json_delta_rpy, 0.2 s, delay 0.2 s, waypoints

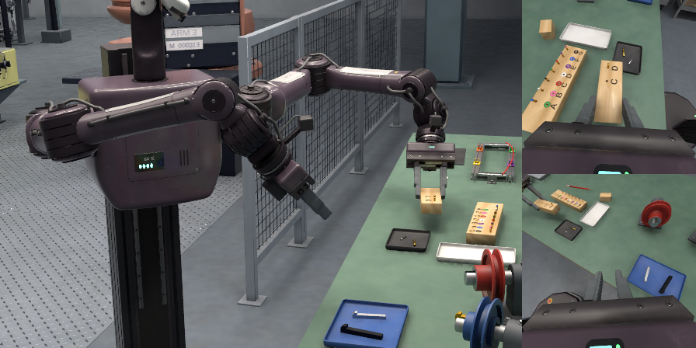R 552 181 1020, 4 66 -75, 100 -5 0, 23. L 270 592 913, 57 -34 -74, -50 -86 1, 44. Camera 1913 -458 1526, -90 35 -28, 37 93 -3

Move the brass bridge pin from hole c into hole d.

{"right": {"position": {"x": -0.5, "y": 0.4, "z": -0.5}}, "left": {"position": {"x": -28.8, "y": 37.7, "z": -41.5}, "rotation": {"roll": 0.1, "pitch": 0.0, "yaw": 0.3}, "grip": 0.31}}
